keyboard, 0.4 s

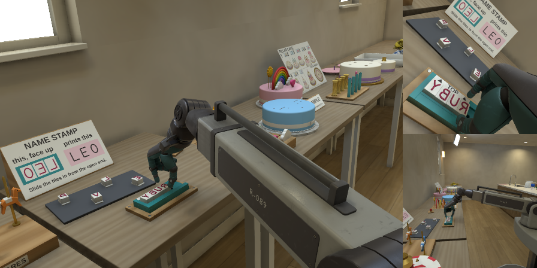R -130 442 861, 0 100 1, -77 0 64, 15, tips 15 23 122, 15 72 123, 7 34 81, -8 30 74, -18 31 66. Base. Camera 1358, -2 34 94, 100 6 0

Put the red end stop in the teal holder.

> a2 r12 w46 i3 l2 z2 index 0 1 0 middle 0 0 1 ring 0 0 2 little 0 1 4
